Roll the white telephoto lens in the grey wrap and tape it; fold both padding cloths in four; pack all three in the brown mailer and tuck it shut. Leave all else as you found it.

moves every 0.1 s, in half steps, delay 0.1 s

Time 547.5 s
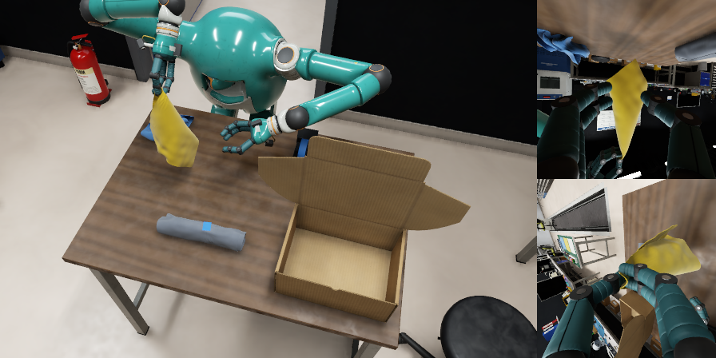C554 R423703475483571432518571569000t500494643i512498642m488503644e369686544 L466756475408537491509500400039t500529646i512472647m488473647e584729518

hold
hold
hold
hold
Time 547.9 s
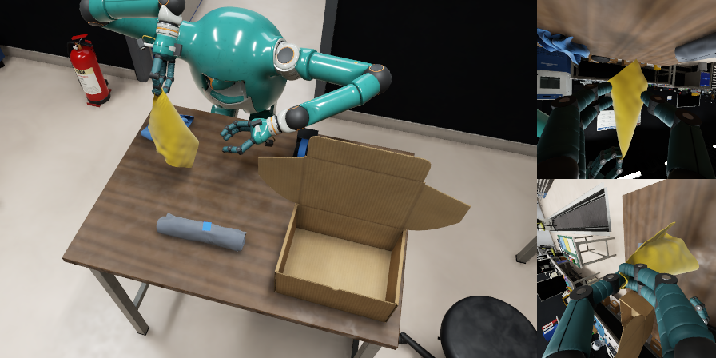C554 R423703475483571432518571569000t500494643i512498642m488503644e369686544 L466756475408537491509500400039t500529646i512472647m488473647e584729518

hold
hold
hold
hold
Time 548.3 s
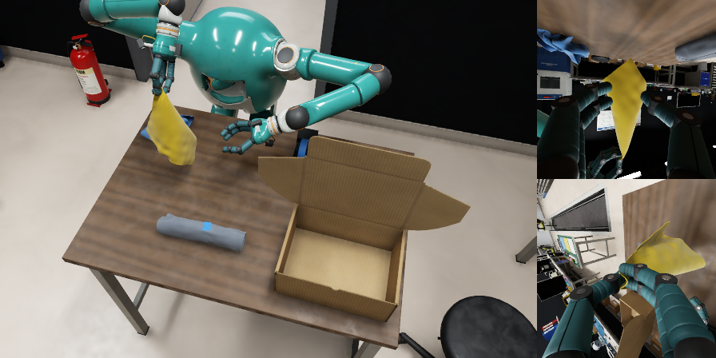C554 R423703475483571432518571569000t500494643i512498642m488503644e369686544 L466756475408537491509500400039t500529646i512472647m488473647e584729518

hold
hold
hold
hold
